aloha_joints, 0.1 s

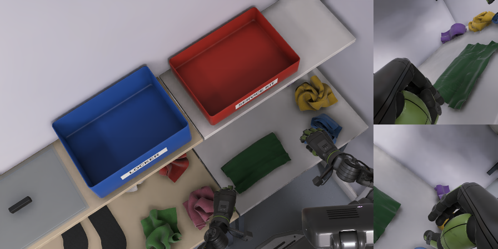R joints -21 43 -10 144 -7 -60 47, 378 -244 114, 43 -1 -90, 90 -1 43, 14, tips 15 32 125, 21 61 125, 4 62 125, -12 62 122, -28 64 109. L joints 33 57 -75 123 -7 -22 66, 384 70 59, 27 -41 -87, -67 57 -48, 0, tips 21 -44 81, 17 -48 124, 6 -43 74, -10 -40 66, -22 -39 60. Torso joints 428. Base. Camera -11 321 1932, 36 -13 -92, -55 -83 -10
[0.574, 0.999, -1.310, 2.152, -0.121, -0.382, 1.160, 0.00, 0.021, -0.044, 0.081, 0.017, -0.048, 0.124, 0.006, -0.043, 0.074, -0.010, -0.040, 0.066, -0.022, -0.039, 0.060, -0.363, 0.743, -0.172, 2.510, -0.117, -1.042, 0.818, 0.15, 0.015, 0.032, 0.125, 0.021, 0.061, 0.125, 0.004, 0.062, 0.125, -0.012, 0.062, 0.122, -0.028, 0.064, 0.109, 0.428, 0.000, 0.000, 0.000]

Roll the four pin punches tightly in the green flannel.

[0.759, 1.013, -1.474, 2.044, 0.031, -0.175, 1.085, 0.00, 0.021, -0.044, 0.081, 0.017, -0.047, 0.124, 0.007, -0.044, 0.075, -0.010, -0.040, 0.067, -0.022, -0.039, 0.059, -0.363, 0.743, -0.171, 2.509, -0.116, -1.041, 0.818, 0.15, 0.015, 0.032, 0.125, 0.020, 0.062, 0.125, 0.004, 0.062, 0.125, -0.012, 0.062, 0.122, -0.028, 0.064, 0.109, 0.428, 0.000, 0.000, 0.000]
